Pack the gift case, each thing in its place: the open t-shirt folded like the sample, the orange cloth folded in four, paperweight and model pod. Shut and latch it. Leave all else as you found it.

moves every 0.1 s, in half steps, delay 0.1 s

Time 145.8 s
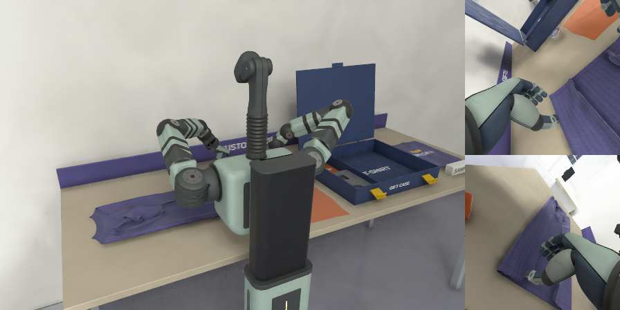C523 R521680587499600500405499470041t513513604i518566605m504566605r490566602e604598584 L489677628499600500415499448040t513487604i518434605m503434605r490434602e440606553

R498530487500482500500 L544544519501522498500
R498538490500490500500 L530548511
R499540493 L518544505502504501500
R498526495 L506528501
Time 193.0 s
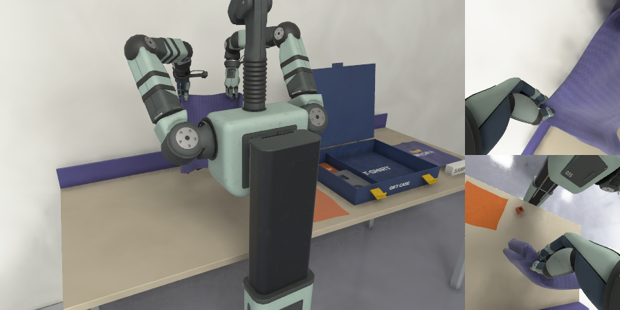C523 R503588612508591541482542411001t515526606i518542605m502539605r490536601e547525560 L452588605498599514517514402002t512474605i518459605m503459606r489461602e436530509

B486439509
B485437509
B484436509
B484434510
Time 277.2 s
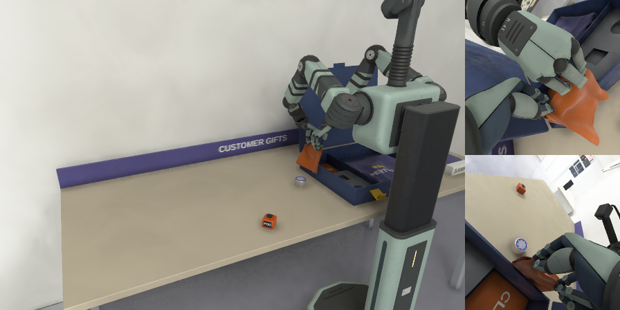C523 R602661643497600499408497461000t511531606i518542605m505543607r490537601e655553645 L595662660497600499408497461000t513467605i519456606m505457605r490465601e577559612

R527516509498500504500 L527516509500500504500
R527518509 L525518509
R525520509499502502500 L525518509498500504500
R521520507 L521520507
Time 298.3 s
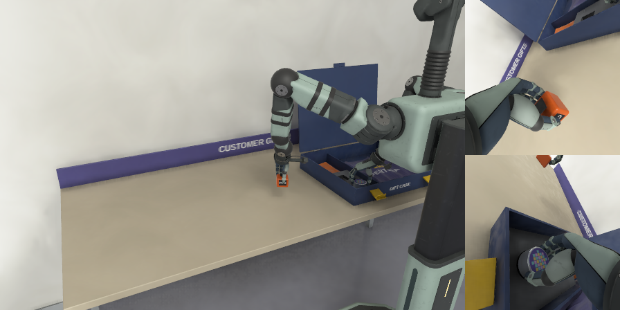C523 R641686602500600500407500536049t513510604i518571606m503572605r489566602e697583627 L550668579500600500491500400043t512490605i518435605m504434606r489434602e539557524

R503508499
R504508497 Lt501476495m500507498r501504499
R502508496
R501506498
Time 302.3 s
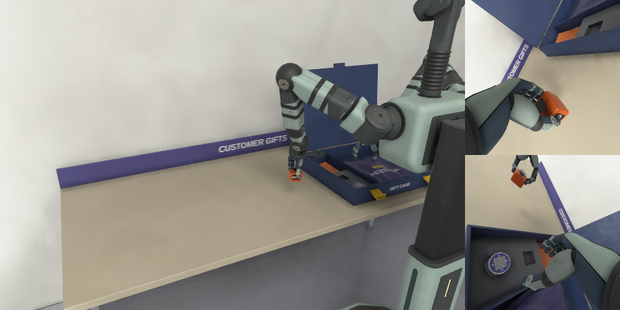C523 R646658611496600502412495547064t513501604i518577606m503578605r489577602e708557620 L567667589500600500501500400043t513490605i518435606m503434605r490434602e545555538

R525438547509516509500e569468468 L563496535500490500500
R526442550508516511500 L564496538500488500500
R526442554508516511500 L564496538500488500500
R525444556508516511500 L563496540502488501500
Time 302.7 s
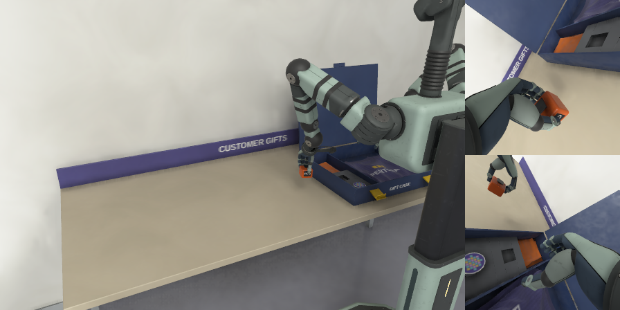C523 R651645622490599508418487556064t513501604i518577606m503578605r489577602e723549613 L580666597500600500509500400043t513490605i518435606m503434605r490434602e555554552

R525444556509516509500 L564498538501488503500
R522446557509516509500 L562498537500488500500
R520444558509516509500 L560496536500488500500e569504545
R516444556509516509500 L557496534500488500500
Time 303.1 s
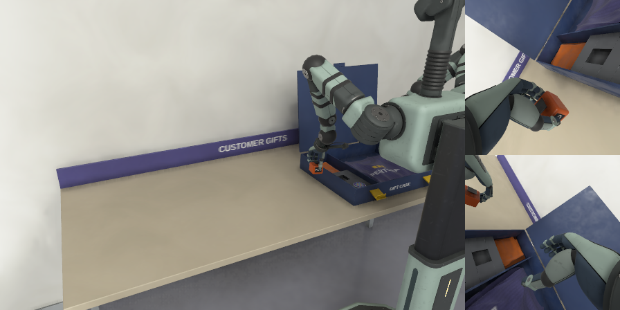C523 R656634634484597515427478565064t513501604i518577606m503578605r489577602e734545606 L593666606500600500517500401043t513490605i518435606m503434605r490434602e571553566

R510442555509516509500 L553498532500488500500
R504442552509514509500 L550498529502490501500
R503440551510514507500 L550498526502490501500
R502438548510512507500 L548500525500492500500
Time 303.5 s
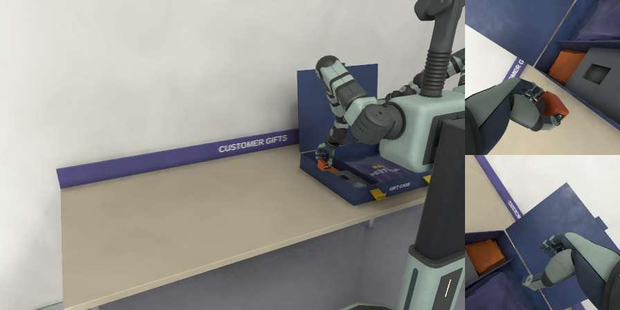C523 R658622647479595523436469571064t513501604i518577606m503578605r489577602e739543600 L605666613500600500524500403043t513490605i518435606m503434605r490434602e585554573

R497436548510512507500 L548500525500494500500
R496436547509512505500 L548500525500494500500
R495436549509510505500 L548500525500494500500e528524515
R495436549509510505500 L544500523502494501500e515532515
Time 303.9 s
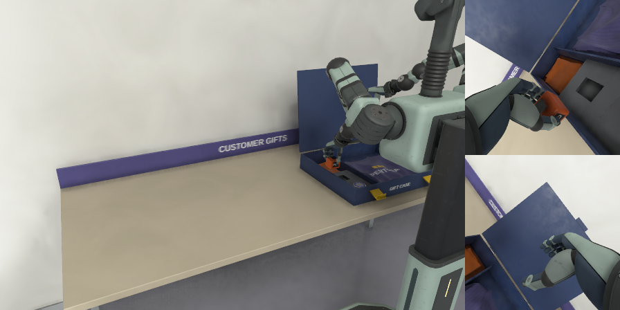C523 R658609658478592531444462574064t513501604i518577606m503578605r489577602e737538597 L615666619500600500529500404043t513490605i518435606m503434605r490434602e595557576

R492436550511512506500 L543502522503494499500e510536515
R490436549510512507500 L541502521501494498500e510538515
R489436551510512507500 L538504518500494500500e509538514
R491440552509512505500 L533504515500494500500e507540513
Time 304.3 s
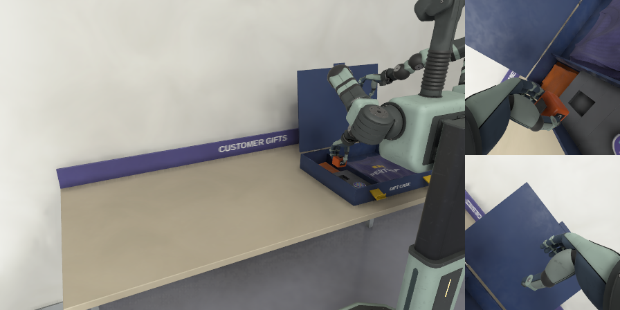C523 R656595669476589538452455575064t513501604i518577606m503578605r489577602e734535595 L624667624500600500533500406043t513490605i518435606m503434605r490434602e598563579

R488442553509512505500 L528504512500494500500e508538511
R486444553511510506500 L522504509500494500500e507532508
R483448554511510506500 L517508507e507532508
R481450558509508505500 L513516505503498499500e501536507
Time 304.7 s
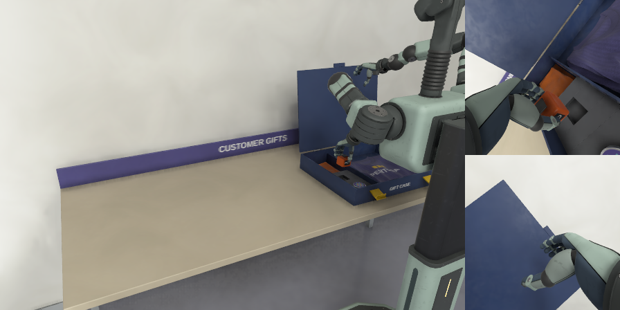C523 R653583681476585546460448576064t513501604i518577606m503578605r489577602e728533596 L630668627500600500537500407043t513490605i518435606m503434605r490434602e600571582

R480454560509508505500 L510526503e496544507
R478456563509508505500 L506536501500498500500e503544506
R476458564510508503500 L505540503e502550505
R473464565508506502500 L504542500e497554505
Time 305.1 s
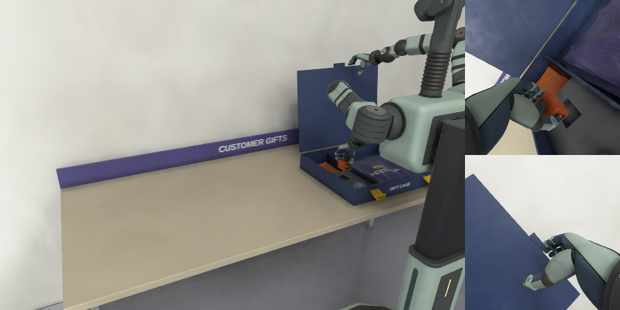C523 R649574695476582552466443575064t513501604i518577606m503578605r489577602e719533601 L632675628500600500538500408043t513490605i518435606m503434605r490434602e600579583

R472468562508504502500 L501542498
R476476551 L499536497
R481486535504502502500 L499526497
R491492518 L499512497
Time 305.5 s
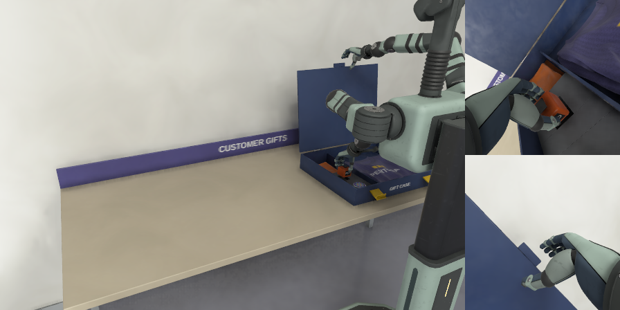C523 R644569707476580556469440573064t513501604i518577606m503578605r489577602e708536606 L632683629500600500539500408043t513490605i518435606m503434605r490434602e600588583

L500502496
hold
hold
hold
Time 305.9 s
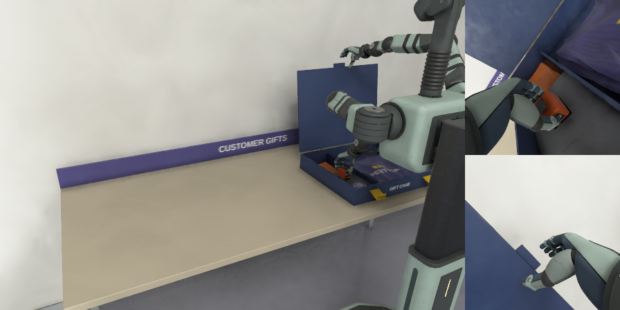C523 R643568709476579556470439573064t513501604i518577606m503578605r489577602e706537608 L632684629499600500539500408043t513490605i518435606m503434605r490434602e601589583

hold
R497498496 L497500496
R496498495 L496500495
hold
hold
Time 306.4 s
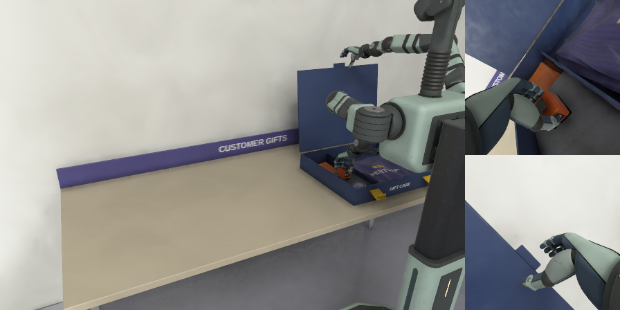C523 R643568709476579556470439573064t513501604i518577606m503578605r489577602e705537608 L632684628500600500539500408043t513490605i518435606m503434605r490434602e600589583

hold
hold
L498498499
L495500502
L495502502
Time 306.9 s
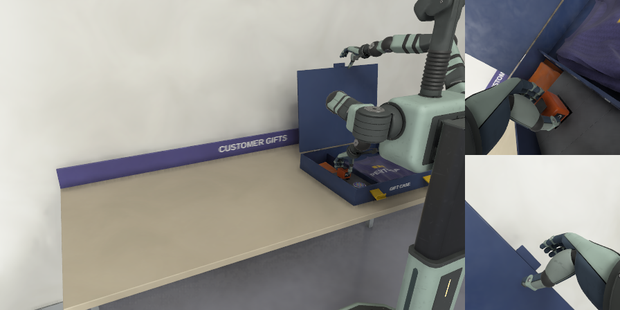C523 R643568709476579556470439573064t513501604i518577606m503578605r489577602e705537608 L631684629500600500539500408043t513490605i518435606m503434605r490434602e600589583

R498498495 L496504500
L499504497
L499506497
L499506497e496512500
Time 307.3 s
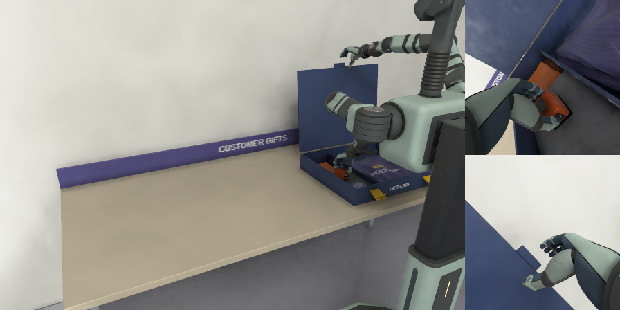C523 R643568709476579556470439573064t513501604i518577606m503578605r489577602e705537608 L631685629500600500539500408043t513490605i518435606m503434605r490434602e600589583

L499508497e492520498
L499508497e489520499
L499508497e489518499
L499506497e496514498
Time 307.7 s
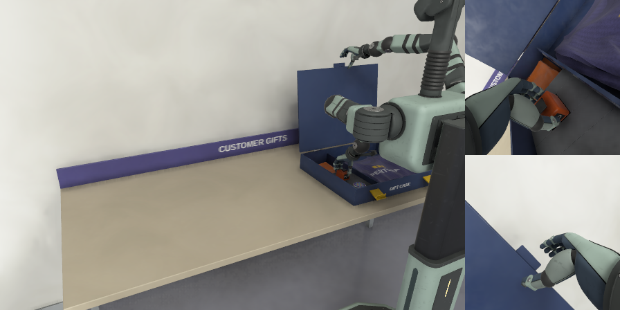C523 R643568709476579556470439573064t513501604i518577606m503578605r489577602e705537608 L631687629500600500539500408043t513490605i518435606m503434605r490434602e599593583

L499506497e500506500
L499506497
L499506497
L499506497
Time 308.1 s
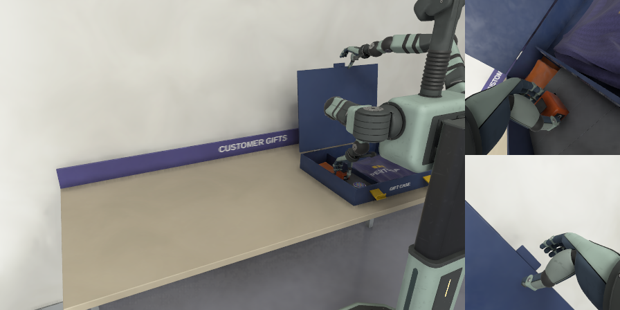C523 R643568709476579556470439573064t513501604i518577606m503578605r489577602e705537608 L631689629499600500539500408043t513490605i518435606m503434605r490434602e599594583

L499504497
L499502497
L500504496
L499498497
hold
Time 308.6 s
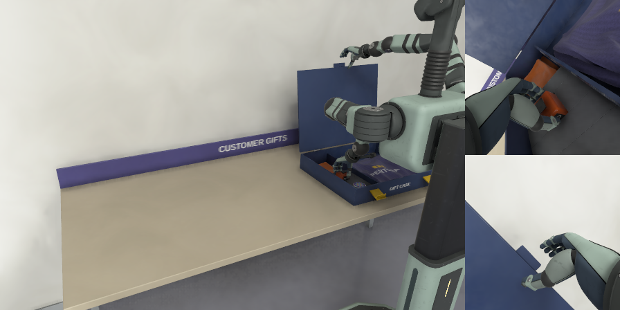C523 R643568709476579556470439573064t513501604i518577606m503578605r489577602e705537608 L631690629499600500539501408043t512490605i517435605m503434605r490434602e599595583

hold
hold
hold
hold
Lt500478496i500512498r499503500
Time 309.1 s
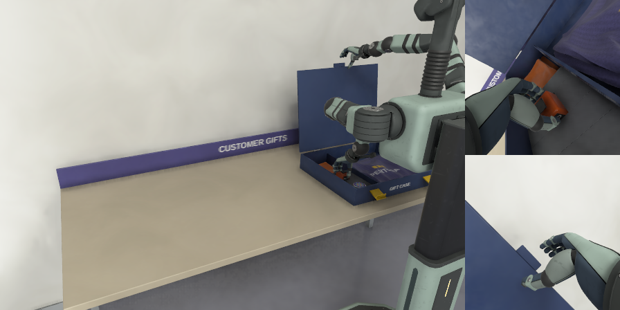C523 R643568709476579556470439573064t513501604i518577606m503578605r489577602e705537608 L631690629500600500539500408043t513490605i517435605m503434605r490434602e599595583

Lt500489499i500506499m500503499r500501500
Lt500501500i499500500m500500501r501500500
Li500499500m500499500r501499500
Lm500499500r500499500
Lt500500499i500499500r500498500
Lt500501500i500498500m500498500r500498500
Lt500505500i500494500m500494500r500495500
Lt500506500i500492500m500493500r500493500
Lt500503500i500494500
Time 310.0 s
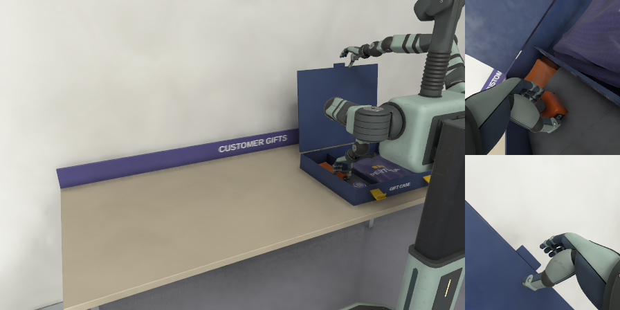C523 R643568709476579556470439573064t513501604i518577606m503578605r489577602e705537608 L631690629499600500539500408050t512494604i517431606m503431606r490431602e599595583

hold
L500498496t500499500
hold
hold
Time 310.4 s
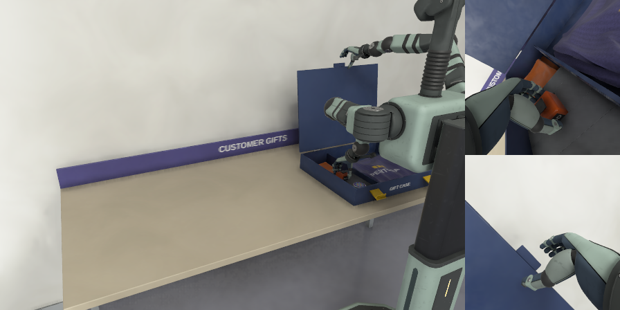C523 R643568709476579556470439573064t513501604i518577606m503578605r489577602e705537608 L631690629499600500539500408059t512497604i517425606m503426606r490425602e599595583

Ri500501500r500499500 L499496497
R496494500t500504500i500497500m500496500r500495500 L499484497
R493490505498500499500t500507500i500494500m500493500r500492500 L499468497
R489488512496500498500t500510500i500490500m500490500r500490500 L498450499
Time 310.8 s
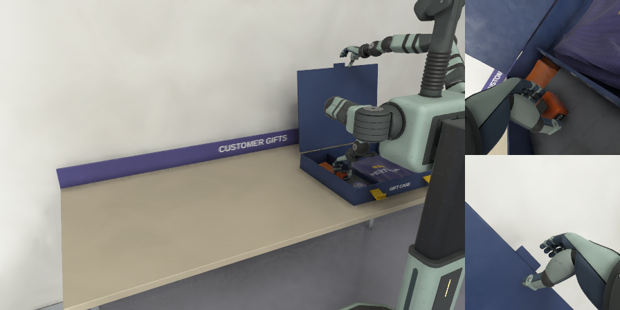C523 R642567710476579556470439573061t513503605i518576606m503576605r489574602e705537608 L631688629500600500539500408058t512496604i517425606m503426606r490425602e599594583

R485488515496500495500t500511500i500489500m500489500r500489500 L496436498
R484490518496500495500t500511500i500489500m500488500r500489500 L489430494502500501500
R483492520495500497500t500511500i500489500m500488500r500493500 L482430491506500501500
R487494520495500497500t500509500i500495500m500495500r500496500 L471438487508502502500
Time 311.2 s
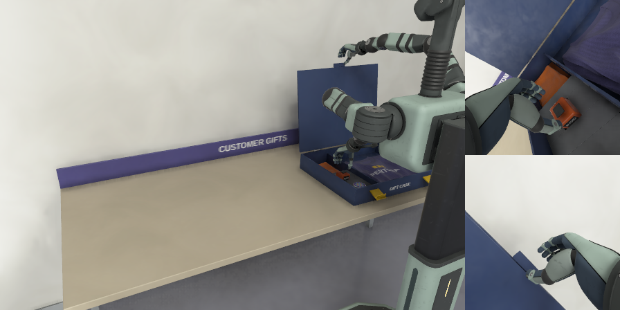C523 R640566714478582553469442575035t513515605i518563606m503562605r489561602e699539610 L630675629499600501538501408058t512496604i517425606m503426606r490425602e596586583

R490496515495500497500t500503500i500495500m500496500r500496500 L458446480509502505500
R492500507495500497500i500498500m501500500 L451462477511502506500e458476489
R495502502495500497500t500506499i500494499m500497500 L449476476515502506500
R498502499495500497500t500501500i500499500m500499500 L444486473515502506500
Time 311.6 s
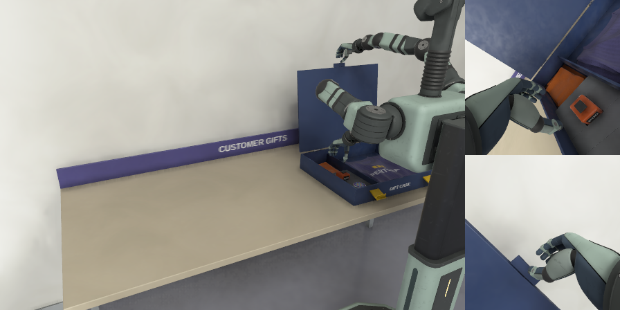C523 R638566717479584549467446578024t513520605i518557606m503558605r489557602e693543612 L621665626497600509537509408058t512496604i517425606m503426606r490425602e589577581

R501506498495500497500t500504499i500497499 L439490470515502506500
R501508498495500497500t500499500i500501500 L434492467515502506500
R501510498495500497500i500501500 L431492468517502507500
R499512497495500497500 L431494468517502507500e450498479
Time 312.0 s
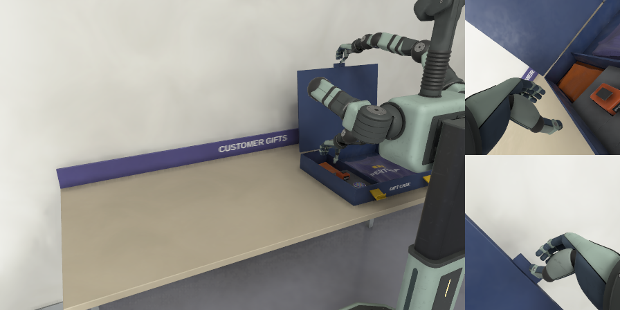C523 R638567718481587546466450580019t513524604i518555605m503556605r489556602e690545613 L608663620493598520535521409058t512496604i517425606m503426606r490425602e580574578

R499512497496500498500 L432496467515502506500e447504477
R500510496496500498500 L434498466515502506500
R501510494496500500500 L436498467515502506500
R501510494496500500500 L440498468515502506500
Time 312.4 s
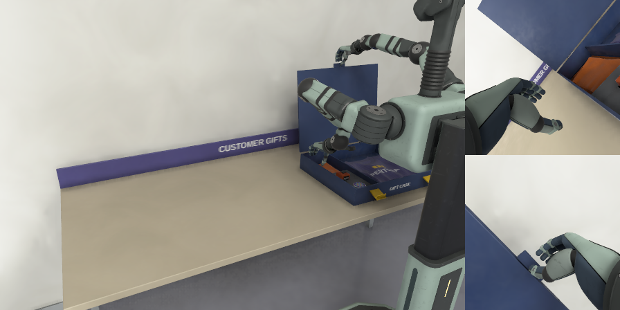C523 R638570718482589543465454582021t513523604i518556605m503556605r489556602e689547614 L594663614489594531532533411058t512496604i517425606m503426606r490425602e570574573

R503512495496500498500 L440500468515502506500e494464490
R503512495496500498500 L441500467517502507500e545446512
R504512493496500498500 L442498469515500506500e583452532
R505510494 L451496477513500505500
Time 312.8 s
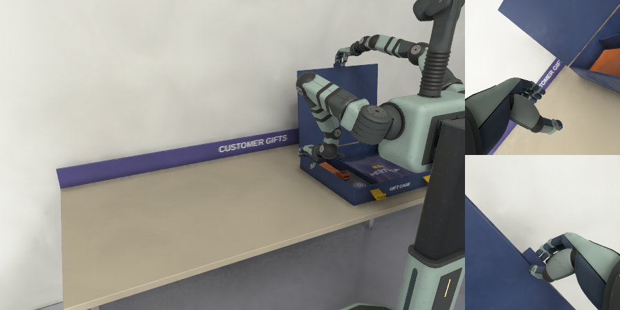C523 R637573717483590540465456583021t513523604i518556605m503556605r489556602e688548614 L580663608485589542529545416058t512496604i517425606m503426606r490425602e568568571

R505506494498500499500 L466496482510500503500
R503504495 L481500488
hold
hold
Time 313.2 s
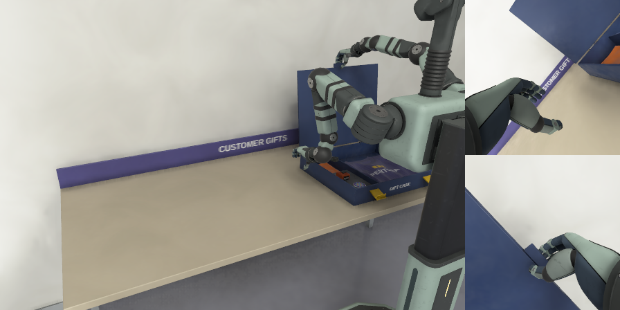C523 R638574717484591539465458583021t513523604i518556605m503556605r489557602e689547614 L574662606484587547529550418058t512496604i517425606m503426606r490425602e579565575

hold
hold
L504498497
R503498495
R504498493
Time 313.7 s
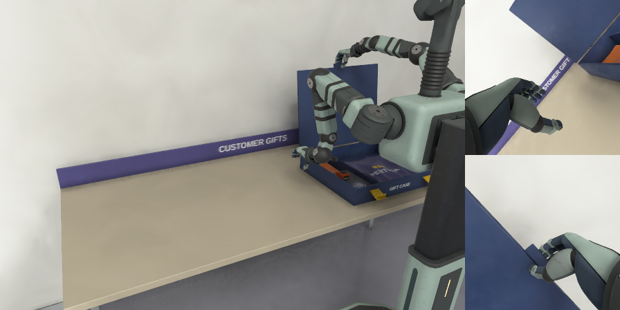C523 R638574717484591539465458583021t513523604i518556605m503556605r489557602e689547614 L574662606484587547529549418058t512496604i517425606m503426606r490425602e579565575

hold
hold
hold
R503498495
R503498490
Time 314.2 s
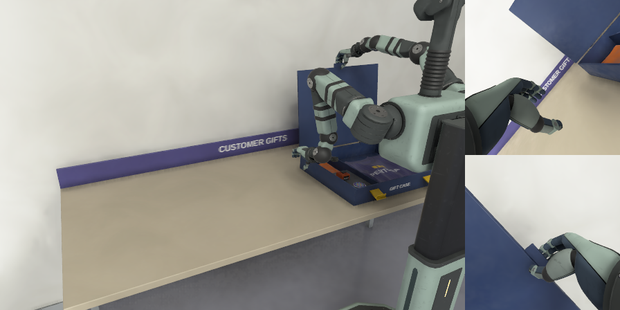C523 R638574717484591539465458583021t513523604i518556605m503556605r489557602e689547614 L574662606484587547529549418058t512496604i517425606m503426606r490425602e579565575

R505498487
R506498485502502501500r501500501
R506498485
R506498485502500501500
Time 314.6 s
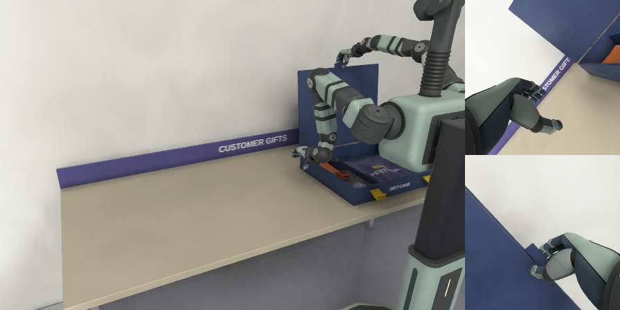C523 R639574715484590540465457583021t513523604i518556605m503556605r489557602e691545613 L574662606484587547529549418058t512496604i517425606m503426606r490425602e579565575

R505498487
R505498487502500501500r500499499
R505498487r499499499
R506496485502500501500
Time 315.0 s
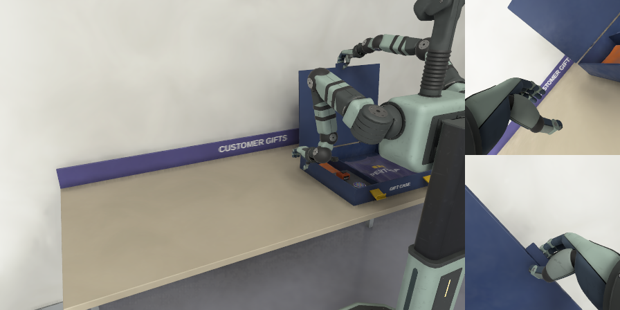C523 R640574713483590540465456583021t513523604i518556605m503556605r490557603e694543612 L574662606484587547529549418058t512496604i517425606m503426606r490425602e579565575

R506496485
R506496485502500501500
R504496488
hold
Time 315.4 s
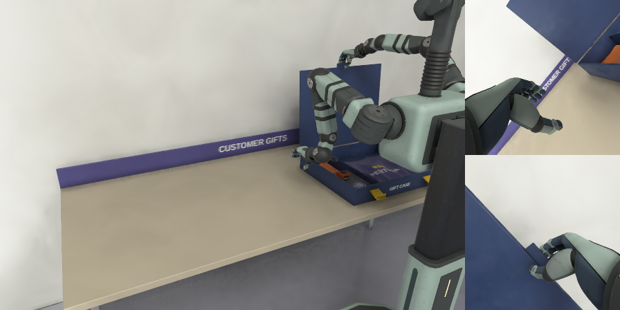C523 R641574711483589541466455583021t513523604i518556605m503556605r489557602e697540611 L574662606484587547529549418058t512496604i517425606m503426606r490425602e579565575

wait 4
R500498496
Rr501500500
R499498497
hold
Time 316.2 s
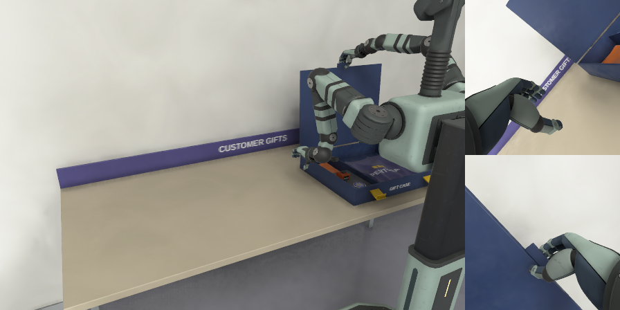C523 R641574711483589542466455582021t513523604i518556605m503556605r490557602e697540610 L574662606484587547529549418058t512496604i517425606m503426606r490425602e579565575

hold
R505498487502500501500
R508498477504498502500r499499500
R514494464
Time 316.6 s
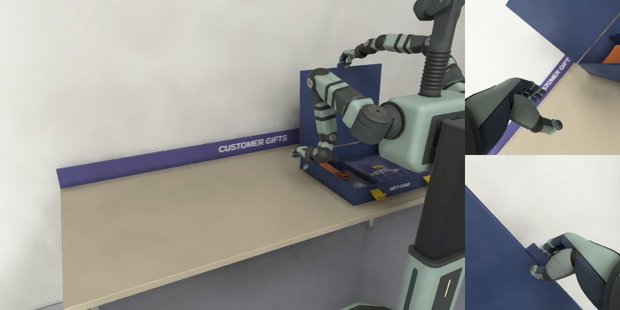C523 R641574710482589542466454582021t513523604i518556605m503556605r490557602e698540610 L574662606484587547529549418058t512496604i517425606m503426606r490425602e579565575

R516496456506500501500
R518496453508500502500
R516498452505500503500
R518500453505500503500
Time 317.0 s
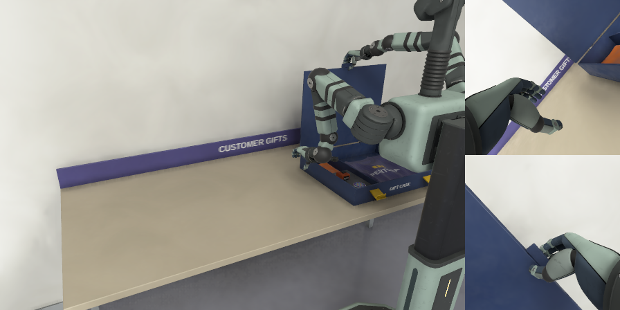C523 R645573702481587546466450580021t513523604i518556605m503556605r489556602e706535606 L574662606484587547529549418058t512496604i517425606m503426606r490425602e579565575

R517502455505500503500e538492484
R517502455505500503500
R517502455505500503500
R518502453505500503500
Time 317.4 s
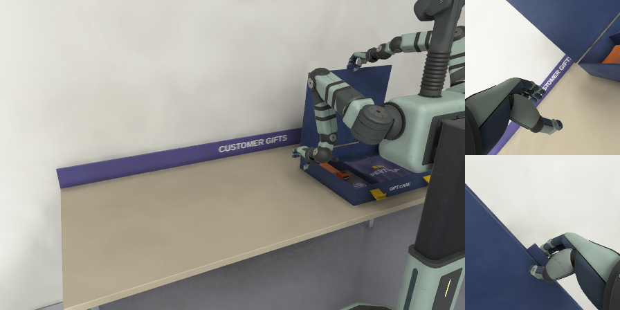C523 R648574693479584550467446578021t513523604i518556605m503556605r489556602e714532601 L574662606484587547529549418058t512496604i517425606m503426606r490425602e579565575

R518504453504500502500
R517504455504500502500
R516506456505500503500
R516506456506500501500
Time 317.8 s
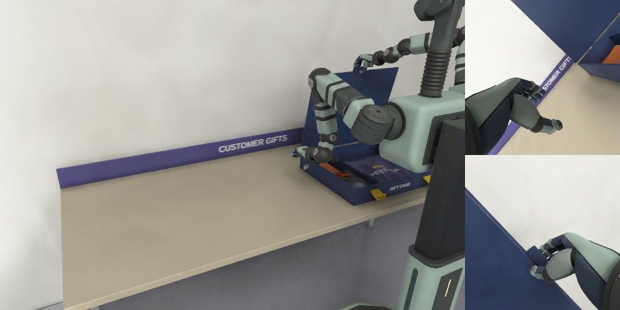C523 R652575684478582552468443576022t513522604i518556605m503556605r489556602e722530596 L574662606484587547529549418058t512496604i517425606m503426606r490425602e580565575

R517508455506500501500
R517510455505500503500
R517510455505500503500
R514510456505500503500
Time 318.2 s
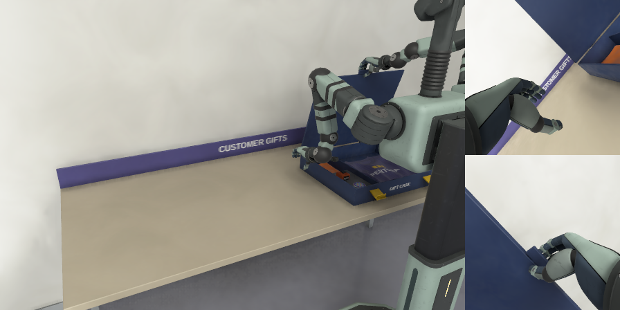C523 R656577676476579556469439573022t513522604i518556605m503556605r489556602e728529592 L574662606484587547529549418058t512496604i517425606m503426606r490425602e580565576

R516512456505500503500e527508492
R516512456505500503500e532516499
R515512458505500503500t500501500e537524503
R515514458505500503500t500502500e537530506
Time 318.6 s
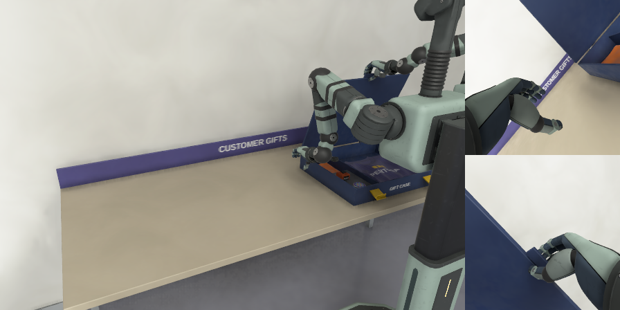C523 R659580667475576559470436570022t513521604i518556605m503556605r489556602e735531589 L574662606484587547529549418058t512496604i517425606m503426606r490425602e580565576

R516514456e537532508
R516514456504500500500e534532509
R514514460506500501500e528530510
R510514467e519526510
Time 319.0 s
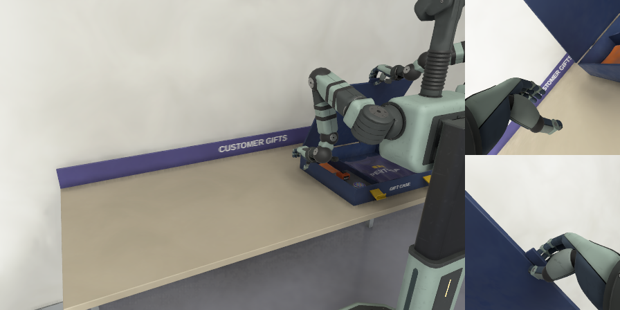C523 R663583659474574562471433568022t512521605i518556605m503556605r489556602e743537590 L574662606484587547529549418058t512496604i517425606m503426606r490425602e580565576

R507510474504500502500t500503500e512518506
Re504510505
R499500493
hold
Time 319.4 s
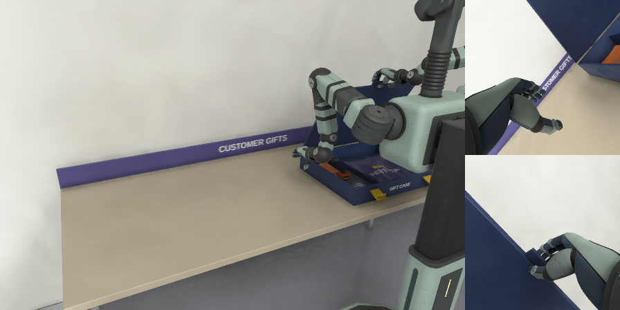C523 R664585655473572564472431567022t512522605i518556605m503556605r489556602e747541591 L574662606484587547529549418058t512496604i517425606m503426606r490425602e580565576

hold
hold
Rt501503499
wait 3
R496496498
Rt501502500
R495498497 B499499500
R494498499t501501500 B498498500
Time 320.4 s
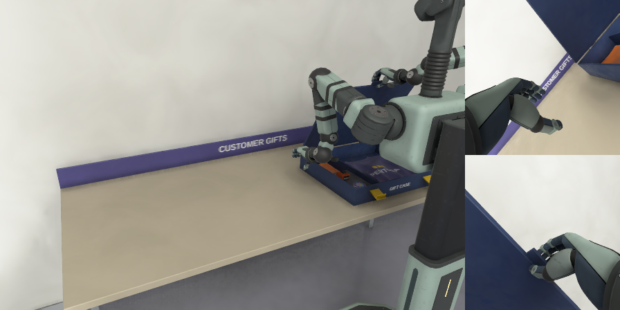C523 R664585655473572564472431567021t512523605i518556605m503556605r489556602e746541591 L574662606484587547529549418058t512496604i517425606m503426606r490425602e580565576

R493498501 B497497500
R491498500t501501499 B496497500
R488498501 B496496500
R486498502 B495496500
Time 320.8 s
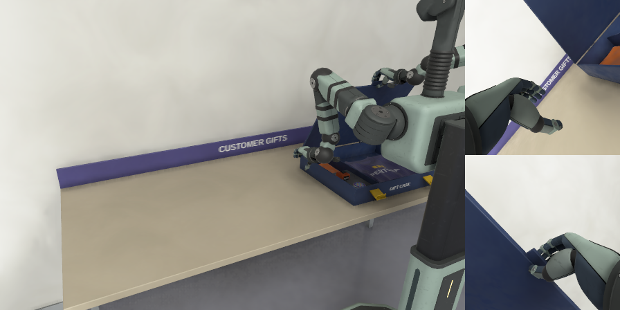C523 R664585655473572564472431567021t513522604i518556605m503556605r489556602e746540591 L576662605484587547529549418058t512496604i517425606m503426606r490425602e581565575

R484498505 B494495500
R484500505 B493494499
R482498504 B493494499
R481498506 B492493500
